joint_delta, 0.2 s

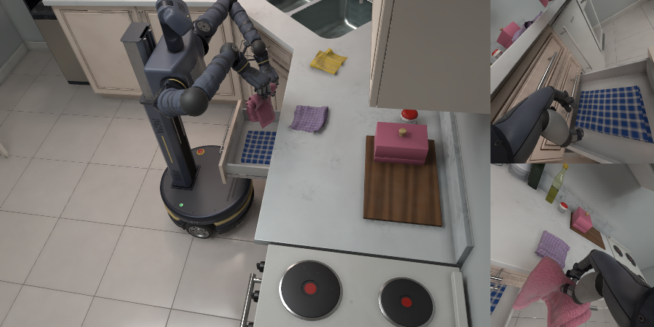R joints 133 37 -101 129 -94 91 -78, 434 -121 1045, 8 -3 -100, 96 -25 9, 5, tips 21 31 125, 26 52 126, 6 49 125, -10 43 56, -22 42 51. L joints 59 83 -88 132 69 -31 -4, 366 228 748, 3 -4 -100, -58 82 -5, 41, tips 15 -19 124, 24 -75 126, 6 -75 125, -10 -40 66, -22 -39 60. Torso joints 573. Base. Camera 765 -1379 2196, -22 60 -77, 97 21 -11

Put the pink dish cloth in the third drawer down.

R476471510526478470518496t500546477i490476488m497481487r500500500l501499501 L500500500500500500500499t500500500r500500500l500500500 B500500500
